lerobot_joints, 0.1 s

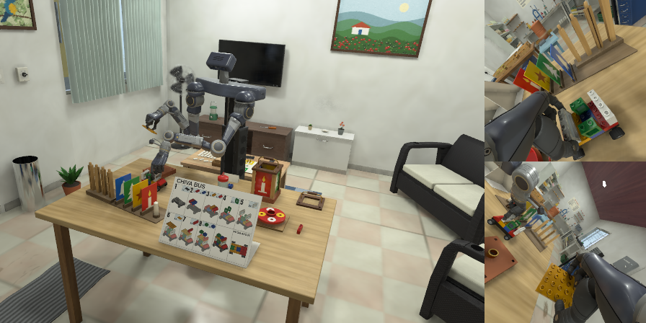R joints 86 7 -21 133 59 -96 -53, 353 -371 242, 46 -14 -88, 87 28 41, 36, tips 15 12 112, 15 81 112, 6 45 62, -10 43 56, -22 42 51. L joints -8 50 -52 63 2 -84 71, 587 -27 84, 1 -1 -100, -95 -32 -1, 39, tips 15 -10 124, 16 -83 125, 6 -45 62, -10 -43 56, -22 -42 51. Torso joints 599. Base. Camera 1756 1389 906, -76 -53 -37, -59 80 6
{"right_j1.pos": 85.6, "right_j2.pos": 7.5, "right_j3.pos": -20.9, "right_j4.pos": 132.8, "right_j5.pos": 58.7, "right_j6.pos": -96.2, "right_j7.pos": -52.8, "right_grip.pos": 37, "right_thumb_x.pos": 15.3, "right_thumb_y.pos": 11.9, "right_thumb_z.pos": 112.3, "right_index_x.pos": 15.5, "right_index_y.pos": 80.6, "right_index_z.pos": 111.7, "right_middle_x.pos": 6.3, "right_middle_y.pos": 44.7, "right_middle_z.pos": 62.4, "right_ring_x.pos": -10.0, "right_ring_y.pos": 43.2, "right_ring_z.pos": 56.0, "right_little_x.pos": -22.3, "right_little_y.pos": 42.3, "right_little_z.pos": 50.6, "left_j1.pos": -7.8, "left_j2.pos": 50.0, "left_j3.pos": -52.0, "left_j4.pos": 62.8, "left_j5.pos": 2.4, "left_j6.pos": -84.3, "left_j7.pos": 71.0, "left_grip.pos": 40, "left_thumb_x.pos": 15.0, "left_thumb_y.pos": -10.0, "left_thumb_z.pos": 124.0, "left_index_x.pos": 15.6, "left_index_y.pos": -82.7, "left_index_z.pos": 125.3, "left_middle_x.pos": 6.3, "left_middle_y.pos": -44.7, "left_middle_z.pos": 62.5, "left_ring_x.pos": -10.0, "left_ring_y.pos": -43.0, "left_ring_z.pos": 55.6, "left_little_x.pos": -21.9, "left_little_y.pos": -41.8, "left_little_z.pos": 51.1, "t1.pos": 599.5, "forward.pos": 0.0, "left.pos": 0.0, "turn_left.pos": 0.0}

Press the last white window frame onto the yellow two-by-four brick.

{"right_j1.pos": 85.6, "right_j2.pos": 7.5, "right_j3.pos": -20.9, "right_j4.pos": 132.8, "right_j5.pos": 58.7, "right_j6.pos": -96.2, "right_j7.pos": -52.8, "right_grip.pos": 21, "right_thumb_x.pos": 15.5, "right_thumb_y.pos": 26.1, "right_thumb_z.pos": 110.0, "right_index_x.pos": 17.1, "right_index_y.pos": 67.6, "right_index_z.pos": 107.9, "right_middle_x.pos": 6.3, "right_middle_y.pos": 44.7, "right_middle_z.pos": 62.8, "right_ring_x.pos": -10.1, "right_ring_y.pos": 43.0, "right_ring_z.pos": 56.5, "right_little_x.pos": -21.8, "right_little_y.pos": 41.8, "right_little_z.pos": 51.0, "left_j1.pos": -7.3, "left_j2.pos": 49.7, "left_j3.pos": -52.2, "left_j4.pos": 63.4, "left_j5.pos": 2.3, "left_j6.pos": -83.9, "left_j7.pos": 70.5, "left_grip.pos": 24, "left_thumb_x.pos": 15.7, "left_thumb_y.pos": -31.9, "left_thumb_z.pos": 121.0, "left_index_x.pos": 17.1, "left_index_y.pos": -61.2, "left_index_z.pos": 122.2, "left_middle_x.pos": 6.3, "left_middle_y.pos": -44.7, "left_middle_z.pos": 62.4, "left_ring_x.pos": -10.2, "left_ring_y.pos": -43.2, "left_ring_z.pos": 55.4, "left_little_x.pos": -21.3, "left_little_y.pos": -41.2, "left_little_z.pos": 51.2, "t1.pos": 599.5, "forward.pos": -0.1, "left.pos": 0.1, "turn_left.pos": 0.0}
